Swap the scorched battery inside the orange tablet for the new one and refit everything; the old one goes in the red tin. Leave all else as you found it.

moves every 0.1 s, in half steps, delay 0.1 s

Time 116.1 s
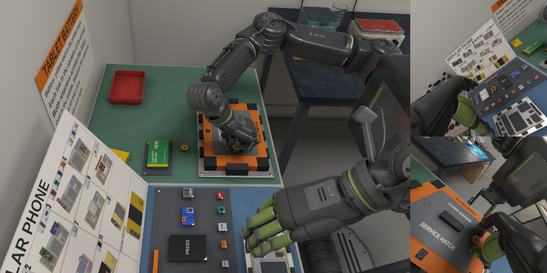C547 R534668397500600500600500492027t515525624i524568625m506567625r490540560l478539555e552611457 L541617308500600500600500504096t515512623i521394624m504394625r487393622l472396602e606607258

R501498502500606500500r500501503l501500503e528494592
R501498502500608500500r500500502l500500502
R501496502498606501500r500500502l500500502e542478587
R502498503498606501500r500500502
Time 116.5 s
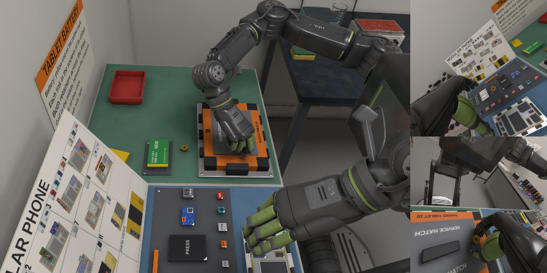C547 R534668397500600501563500422026t515526624i523567625m506567625r490540564l478539558e559608476 L541617308500600500600500504096t515512623i521394624m504394625r487393622l472396602e606607257

R500498503498604501500e547452560
R501498502498596501500
R503496500498582501500
R503498500500568500500e525422490
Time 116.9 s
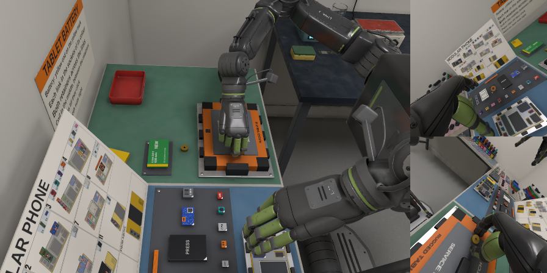C547 R534668397500600500493500400026t515526624i523567625m506567625r490541566l478539559e568596485 L541617308500600500600500504096t515512623i521394624m504394625r487393622l472396602e606607258

R503498500500562500500
R503498500500550500500
R502496499499536498500e518414435
R501498502499528498500e519422430
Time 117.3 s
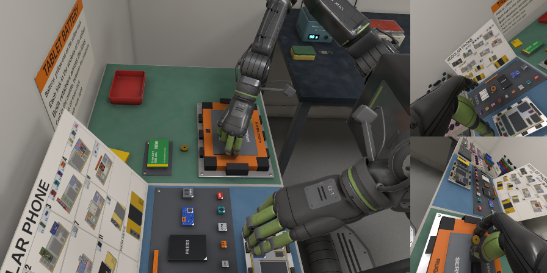C547 R534668397500600500453500412026t515526624i523567625m506567625r490541566l478539559e572577475 L541617308500600500600500504096t515512623i521394624m504394625r487393622l472396602e606607258

R502498503500528500500e515450451
R502498503500528500500
R501498502500528500500
R501498502500528500500e489530529
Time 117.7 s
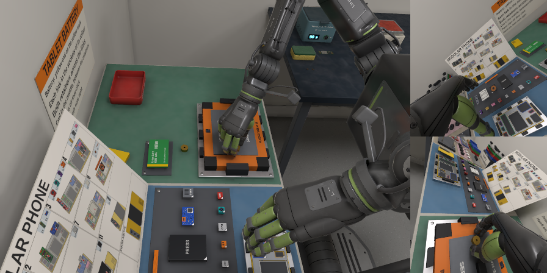C547 R534668398500600500436500423026t515526624i523567625m506567625r490541566l478539559e574571469 L541617308500600500600500504096t515512623i521394624m504394625r487393622l472396602e606607258

R501498502500536500500
R501498504500560500500
R501498502500582500500
R502498499500594500500e466514453
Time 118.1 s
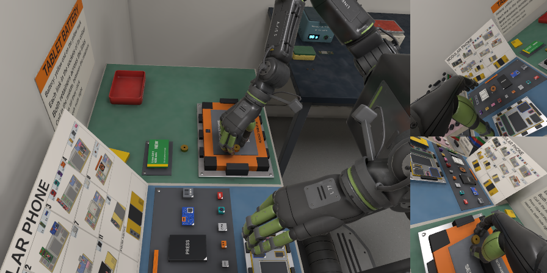C547 R534668398500600500412501452026t515526624i523567625m506567625r490541566l478539559e570577471 L541617308500600500600500504096t515512623i521394624m504394625r487393622l472396602e606607258

R503498500500604500500
R502498503500608500500
R502498503500608500500
R504500502502608499500e459546431
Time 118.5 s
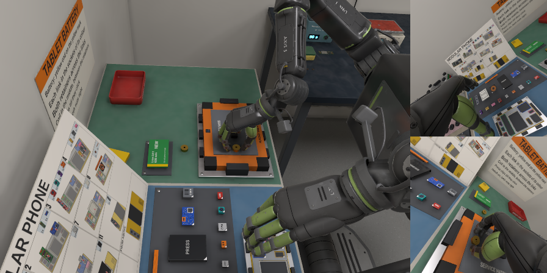C547 R533668398500600499404500527026t515526624i523567625m506567625r490541566l478539559e563578454 L541617308500600500600500504096t515512623i521394624m504394625r487393622l472396602e606607258

R504500502502608499500
R504502505500608497500
R504500502502606499500e486522440
R504498502502598499500
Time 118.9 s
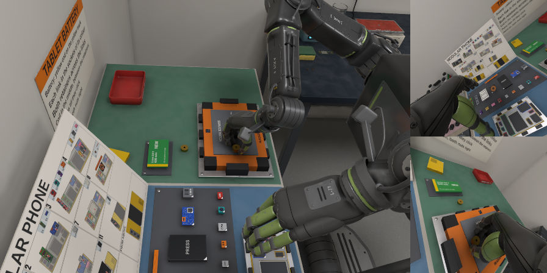C547 R534668398500600500454500589026t515526624i523567625m506567625r490541566l478539559e557587441 L541617308500600500600500504096t515512623i521394624m504394625r487393622l472396602e606607258

R503498500500586500500
R501500502500572500500e505494464
R501500502500542500500e513478467
hold
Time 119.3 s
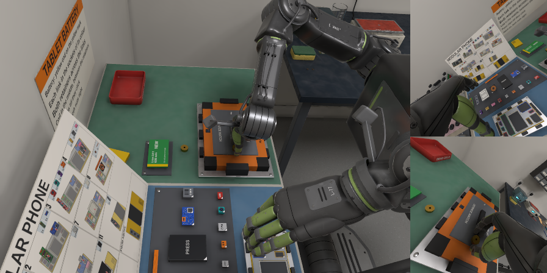C547 R534668398500600500513500599026t515526624i523567625m506567625r490541566l478539559e557587434 L541617308500600500600500504096t515512623i521394624m504394625r487393622l472396602e606607258

hold
hold
Rt500505500i500495500m500496500
R502498503
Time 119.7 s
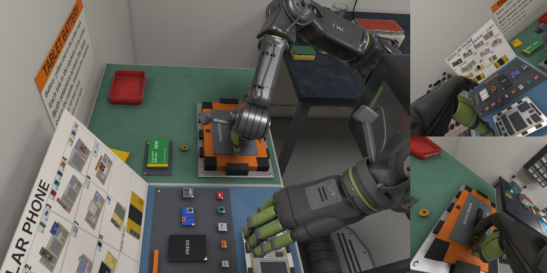C547 R534668398500600500515500599025t515526624i523567625m506567625r490541566l478539559e557587434 L541617308500600500600500504096t515512623i521394624m504394625r487393622l472396602e606607258

R502498503500498500500t500505500i500495500m500496500
Rt499500500i500495500m500496500
Ri500495500m500496500
R502498503500496500500i500499500m500496500
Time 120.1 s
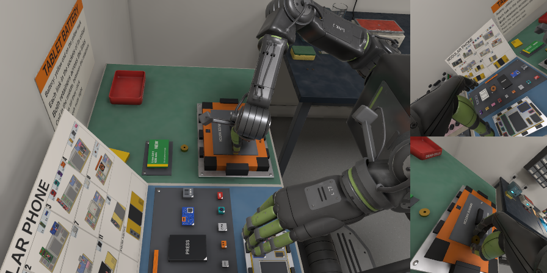C547 R534668398500600500514500599017t515529625i524561626m506561625r490541566l478539559e557587434 L541617308500600500600500504096t515512623i521394624m504394625r487393622l472396602e606607258

R501498502500478500500m500495500
R503498500500458500500t500507498i500497499m500499499
R501498502498426501500t501514496i499493498m500496498r500500497l501500498
R500498503497400500500t501516495i499492497m500495497
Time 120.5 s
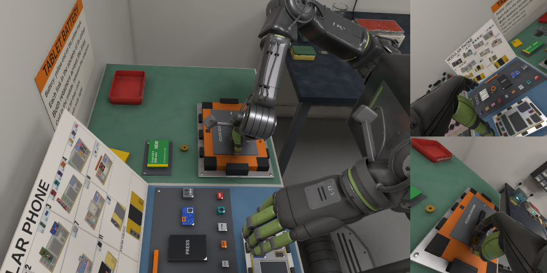C547 R534668398500600500490500599015t515530624i524560626m506559625r490541566l478539559e558584437 L541617308500600500600500504096t515512623i521394624m504394625r487393622l472396602e606607258

R500498503500388500500t501516495i498492497m500494497r500500497l501500497e499502567
R500498503500386500500t501517495i498491497m500493497r500500497e495518588
R500498503498386501500t501519494l501500498
R501498502498386501500t501520494i498490497m500492497r500500497l500500498
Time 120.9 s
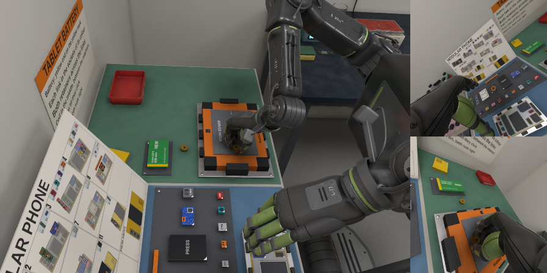C547 R534668398501600500418501558013t515531624i524559625m506559625r490541562l479539556e559585454 L541617308500600500600500504096t515512623i521394624m504394625r487393622l472396602e606607258

R501496502498386501500r500500497l500500498e528506605
R501498502498388501500m500492496l500500498
R501498502498394501500r500501497l500501498e537516593
R501498502500402500500
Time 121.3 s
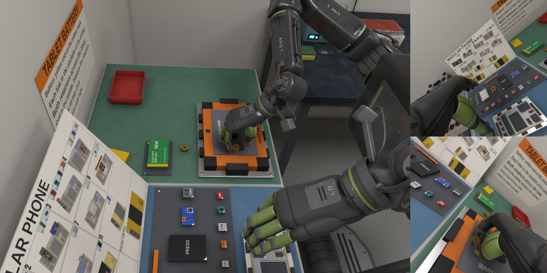C547 R534668398500600500403500476013t515532624i524559626m506559625r490540559l479539554e566588476 L541617308500600500600500504096t515512623i521394624m504394625r487393622l472396602e606607258

R501498502500416500500
R501498502497434500500t502518494i498489496r500501499l500501499e519500528
R501498502497442500500
R500498500500446500500e502516516
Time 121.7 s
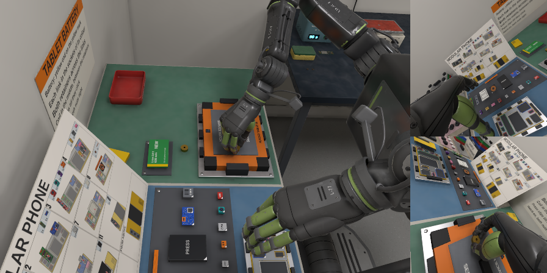C547 R534668398500600500433500426013t515532624i524559626m506559625r490542557l478541552e570588483 L541617308500600500600500504096t515512623i521394624m504394625r487393622l472396602e606607258

R500496500500444503500r499501499l500501499e494554528
R500496500498442501500e488580530
R501498502500440500500e483594521
R501498502500438500500e482592509
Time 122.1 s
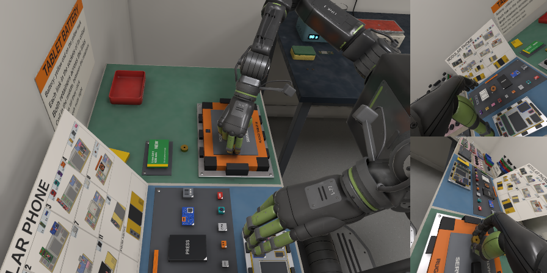C547 R534668397501600500469500405013t516531624i524559625m506559625r490543556l478542551e568604489 L541617308500600500600500504096t515512623i521394624m504394625r487393622l472396602e606607258

R501498502501428502500e475598491
R501498502501408502500
R501498502498394501500
R503498500498386501500
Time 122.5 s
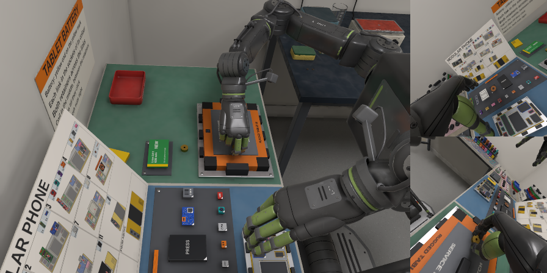C547 R534668397500600501530501405013t516532624i524559626m506559625r490543556l478542551e561620481 L541617308500600500600500504096t515512623i521394624m504394625r487393622l472396602e606606257

R504498502498384501500
R504498502501384502500e457494399
R504498502501384502500
R502496503501384502500e477474404
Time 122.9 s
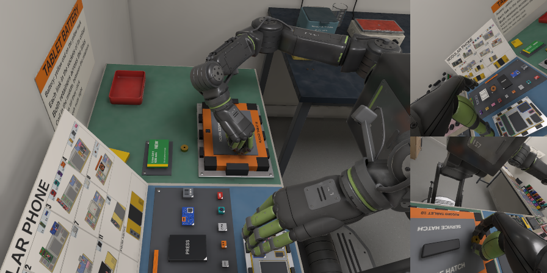C547 R534668397500600499592500462013t516532624i524559626m506559625r490543556l478542551e552621461 L541617308500600500600500504096t515512623i521394624m504394625r487393622l472396602e606607257

R502496503501384502500e486442410 Le498502501
R502494503501384502500e496428420
R502492503501406502500
R502492503501450502500
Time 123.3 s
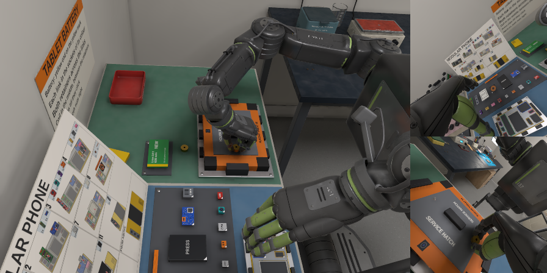C547 R534667397501600499590499544013t516531624i524559626m506559625r490543556l478542551e550611445 L541617308500600500600500504096t515512623i521394624m504394625r487393622l472396602e606607258

hold
hold
hold
R502498503t500511497i499494498m500496498
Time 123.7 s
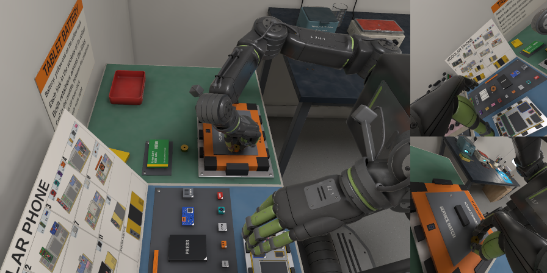C547 R534667397501600500583499555013t516531624i524559626m506559625r490543556l478542551e550610444 L541617308500600500600500504096t515512623i521394624m504394625r487393622l472396602e606607258

R501500504501504502500t500501500i500499500m500499500
R501498504500516500500t500498500i500502500m500502500e501498504
R501498502500534500500t500496500i500504500m500504500
R501500502498566501500t500495500i500508500m500507500r500499502l500499501e501500527
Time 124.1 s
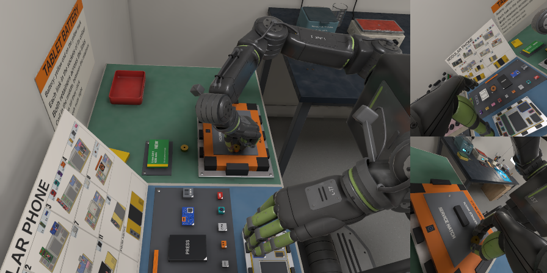C547 R534667397501600500588499548017t516529625i524560626m506560625r490543556l478542551e550610446 L541617308500600500600500504096t515512623i521394624m504394625r487393622l472396602e606607258

R501500502498594501500i499507500m500506500r500500504l501498503
R500498503500604500500t499500500i499504500r500499503l501498506
R501498502500606500500r500499506l500499504e516500579
R501498502500608500500i500499500l500500502
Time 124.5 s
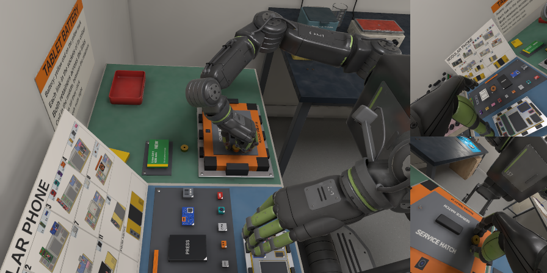C547 R534668397500600500598500481027t515526625i523568626m507567625r490542560l478540555e552611460 L541617308500600500600500504096t515512623i521394624m504394625r487393622l472396602e606607258

R501496502500608500500r500501503l500500502e533488591
R501498502498608501500r500500502
R501498502498608501500r500500502e545476584
R501498502498604501500l501500501
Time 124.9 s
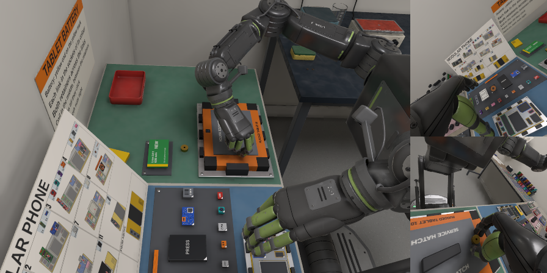C547 R534668397500600501552501415025t515527625i524567626m507567625r490541564l478540558e560607479 L541617308500600500600500504096t515512623i521394624m504394625r487393622l472396602e606607258

R501498502498600501500r500499501l501500501e545448551
R503498500497586500500r500499501
R503496500497570500500l500499501e528428501
R503498500500562500500
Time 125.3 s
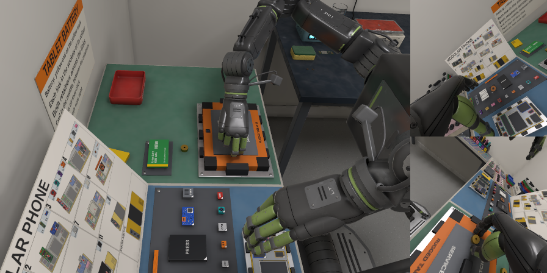C547 R534668397500600500485500401025t515527625i524567626m507567625r490540566l479540559e568594485 L541617308500600500600500504096t515512623i521394624m504394625r487393622l472396602e606607258

R502496499500554500500e522400453
R502496499498542501500
R501498502500534500500
R502498503500530500500e516438439
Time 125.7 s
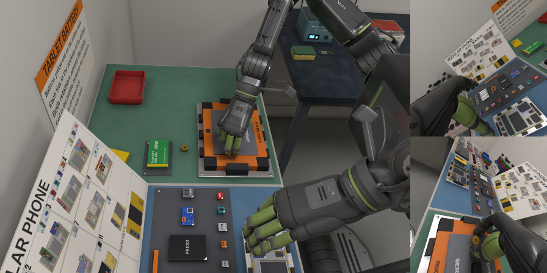C547 R534668397500600500451500413025t515527625i524567626m507567625r490540566l478539559e573574473 L541617308500600500600500504096t515512623i521394624m504394625r487393622l472396602e606607258

R502498503500530500500e510468464
R504500502500530497500
R501498502500530500500
R501496502500536500500e485536529
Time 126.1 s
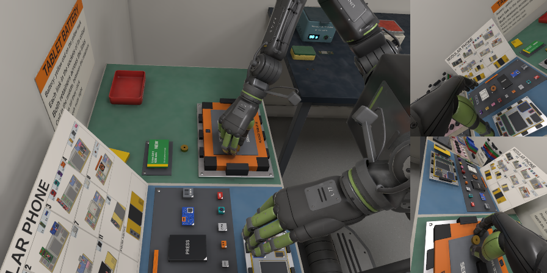C547 R534668398501600501433501426025t515527625i524567626m507567625r490540566l478539559e573572471 L541617308500600500600500504096t515512623i521394624m504394625r487393622l472396602e606607258

R501498502500558500500
R501498502500578500500e476516478
R500498500498592501500e470510452
R501498502500602500500
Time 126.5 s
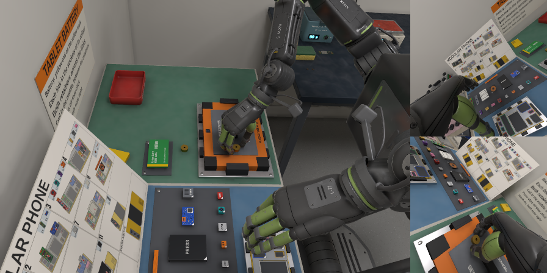C547 R533668398500600500406500466025t515527625i524567626m506567625r490540566l478539559e568577468 L541617308500600500600500504096t515512623i521394624m504394625r487393622l472396602e606607258

R502500503502608499500
R502498503502608499500e464518414
R504498502500608500500e455550436
R505500504502608499500
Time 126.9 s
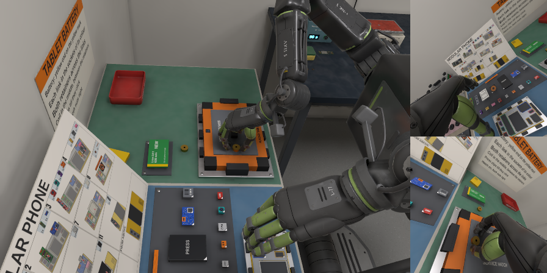C547 R533667398500600499410500544025t515527625i524567626m506567625r490540566l478539559e560582452 L541617308500600500600500504096t515512623i521394624m504394625r487393622l472396602e606607258

R504502505502608499500
R504500502502608499500
R504498502500602500500e492518448
R503498500500592500500
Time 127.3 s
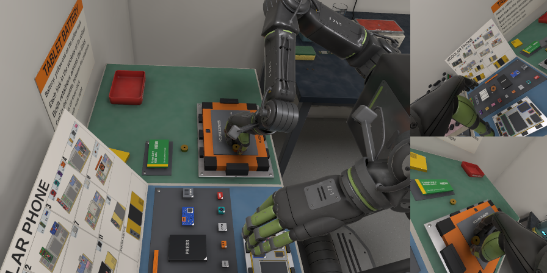C547 R534668398500600500471500596025t515527625i524567626m506567625r490540566l478539559e556588439 L541617308500600500600500504096t515512623i521394624m504394625r487393622l472396602e606607258

R501498502500576500500e505494461
R502498503500540500500
R501496502
hold
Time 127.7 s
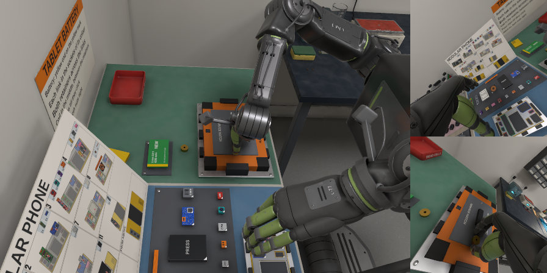C547 R534667398500600500515500599025t515527625i524567626m507567625r490540566l478539559e557587434 L541617308500600500600500504096t515512623i521394624m504394625r487393622l472396602e606607258

hold
Rt500506500i500494500m500496501
hold
R502500503500498500500t500506500i500494500m500495500
Rt500500499i500494499m500494499
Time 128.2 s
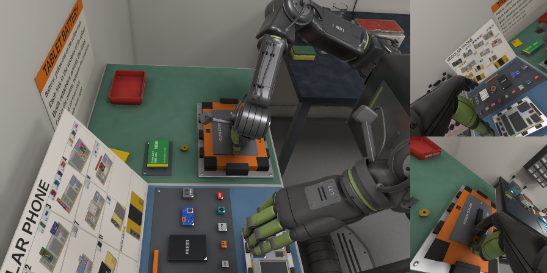C547 R534668398500600500514500599018t515530625i524562626m506564626r490540566l478539559e557587434 L541617308500600500600500504096t515512623i521394624m504394625r487393622l472396602e606607258

R502498503500498500500i500497499m500494499
R502498503500496500500t500503499m500499500
R501498502500480500500t501512498i499496499m500498499r500500499
R501498502500458500500t501519495i499493498m499496497r500500497l501501497e508484504
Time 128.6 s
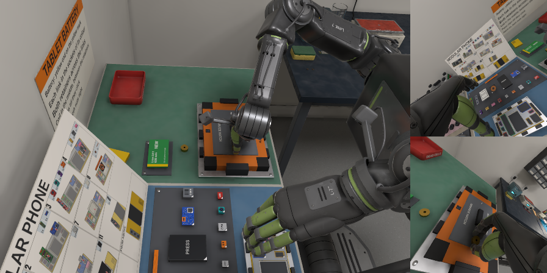C547 R534668398500600500511500599016t515529625i524559625m507560626r490540566l478539559e557587435 L541617308500600500600500504096t515512623i521394624m504394625r487393622l472396602e606607258

R501498502498426501500t501521493i498491497m499493496
R501498504498400501500t501520493m499492496r500500497
R502498506500388500500t501521493i498490496m500491496r500500497l501501498e501496567
R501498504500386500500l501501498e494520591
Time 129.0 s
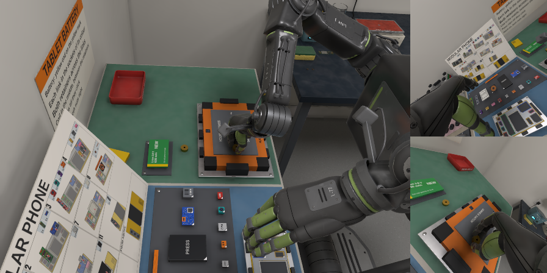C547 R534668398500600500451500587013t516532624i524559625m506560625r490540563l479540556e559583443 L541617308500600500600500504096t515512623i521394624m504394625r487393622l472396602e606607258

R500498503500386500500r500500497l500500498
R500498503498386501500r500500497l500500498
R500498503498386501500e526508606
R500498503498386501500i498491497r500501497l500501498
